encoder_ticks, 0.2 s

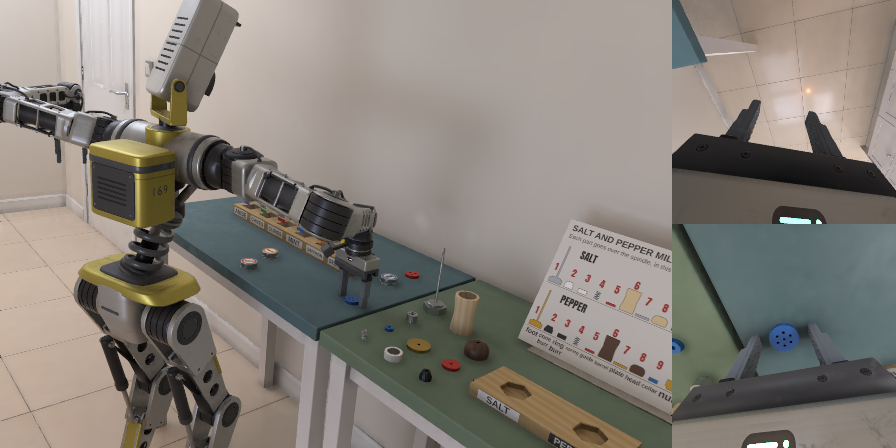R joints 94 113 -114 127 -104 75 -144, 223 -444 13, 0 0 -100, 34 94 0, 66. L joints 68 117 -68 99 -80 90 -148, 215 594 163, 0 0 -100, -74 67 0, 63. Torso joints 422. Base. Camera -984 -1035 644, 83 45 -32, 50 -86 10
3121,3333,751,3493,869,2902,407,66,2820,3379,1271,3178,1137,3072,362,63,422,0,0,2048

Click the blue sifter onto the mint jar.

3120,3333,751,3493,870,2901,401,29,2820,3379,1271,3178,1137,3072,362,63,422,0,0,2048
